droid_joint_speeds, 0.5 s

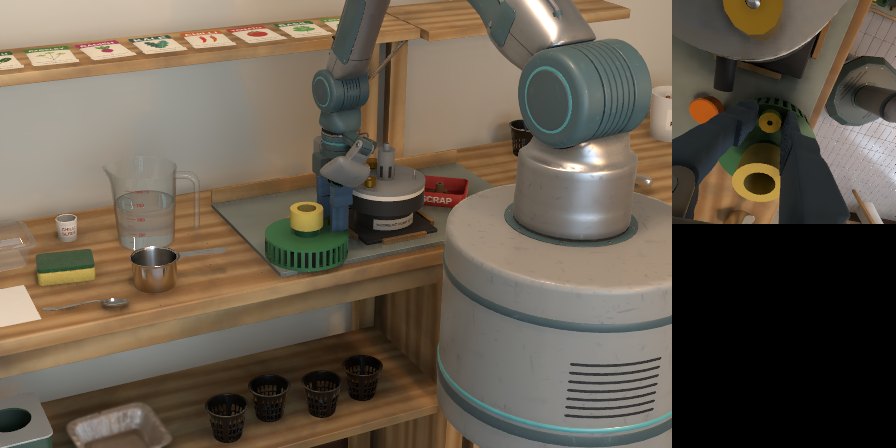R joints -24 58 97 0 25 -84, 543 231 61, 0 0 -100, -95 -31 0, 33. Torso joints 326. Base. Camera -1252 515 867, 90 -14 -41, -15 -99 2

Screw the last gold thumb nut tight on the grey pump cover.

[0.00, 0.01, -0.03, 0.00, 0.02, 0.00, 0.63, 0.000, 0.000, 0.000, 0.000]
